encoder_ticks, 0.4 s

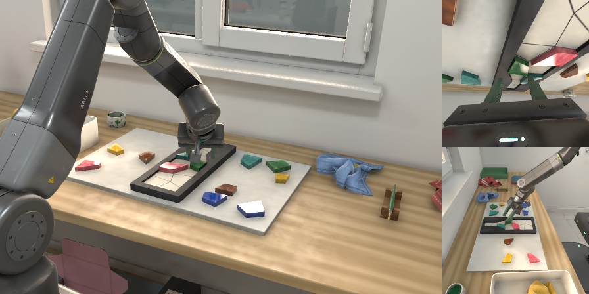R joints 0 47 80 44 24 117, 696 21 62, 55 29 -78, -46 89 0, 51. Torso joints 378. Base. Camera -330 -565 605, 81 42 -41, 47 -88 3
2043,2581,2957,2547,2323,3378,51,378,0,0,2048

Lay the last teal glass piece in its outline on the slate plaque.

2110,2647,2783,2482,2538,3293,78,378,0,0,2048
